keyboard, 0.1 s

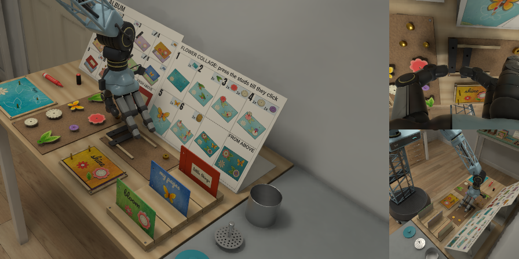R -159 785 1112, 4 100 -6, 69 -7 -72, 23, tips 0 -24 158, 30 119 162, 0 22 160, -30 124 158. Base. Camera 1666, 6 59 81, 100 -10 0

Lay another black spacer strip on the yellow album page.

> f10 index 0 -2 1
